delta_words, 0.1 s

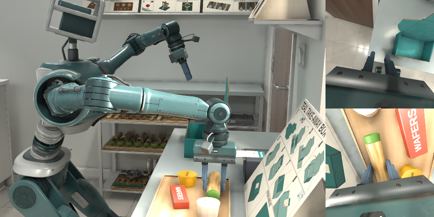R 141 446 1079, -1 100 0, -99 -1 16, 36. L 109 238 1742, 37 93 -5, -13 -1 -99, 28. Base. Camera 476, 0 21 98, 100 0 0

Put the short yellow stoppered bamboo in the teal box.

R up 38 away 7 tipaway 0 close 3 L right 0 B500500500
